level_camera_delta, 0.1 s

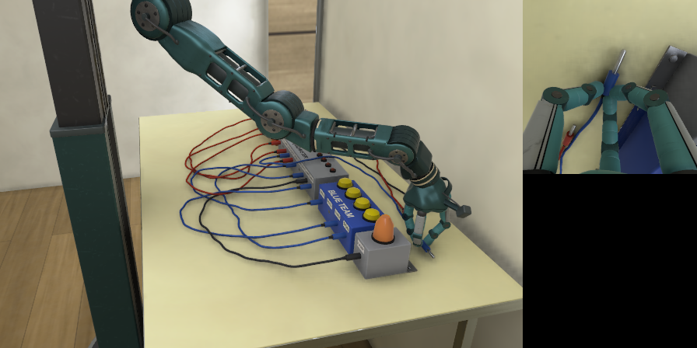R 349 615 890, 0 100 1, -100 0 -4, 5, tips 0 -17 152, 7 4 149, -5 3 150. Base. Camera 1417, 0 45 89, 100 1 0

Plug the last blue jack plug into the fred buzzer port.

R500480500500500500504t500522488i480489485m523487482 B500500500
